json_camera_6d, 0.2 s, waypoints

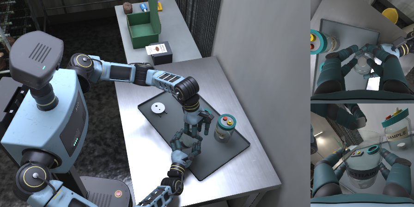R 139 148 1201, 34 -76 55, 83 52 20, 72, tips 19 -44 131, 19 44 131, -19 44 131, -19 -44 131. L 175 119 1119, 29 78 56, -68 58 -45, 18, tips 19 17 131, 19 -17 131, -19 -19 131, -19 19 131. Base. Camera 1118, -1 -63 -78
{"right": {"position": [0.139, 0.148, 1.201], "rotation": [0.436, -0.395, -0.809, 0.832, 0.519, 0.195], "gripper": 0.072, "thumb": [0.019, -0.044, 0.131], "index": [0.019, 0.044, 0.131], "middle": [-0.019, 0.044, 0.131], "ring": [-0.019, -0.044, 0.131]}, "left": {"position": [0.175, 0.119, 1.119], "rotation": [0.668, 0.250, -0.701, -0.684, 0.576, -0.447], "gripper": 0.018, "thumb": [0.019, 0.017, 0.131], "index": [0.019, -0.017, 0.131], "middle": [-0.019, -0.019, 0.131], "ring": [-0.019, 0.019, 0.131]}, "base": [0.000, 0.000, 0.000]}

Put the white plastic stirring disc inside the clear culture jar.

{"right": {"position": [0.140, 0.148, 1.201], "rotation": [0.435, -0.396, -0.809, 0.832, 0.519, 0.194], "gripper": 0.057, "thumb": [0.019, -0.032, 0.131], "index": [0.019, 0.025, 0.130], "middle": [-0.019, 0.024, 0.130], "ring": [-0.019, -0.025, 0.130]}, "left": {"position": [0.169, 0.122, 1.128], "rotation": [0.673, 0.260, -0.692, -0.685, 0.571, -0.452], "gripper": 0.018, "thumb": [0.019, 0.017, 0.131], "index": [0.019, -0.017, 0.132], "middle": [-0.019, -0.010, 0.128], "ring": [-0.019, 0.010, 0.129]}, "base": [0.000, 0.000, 0.000]}
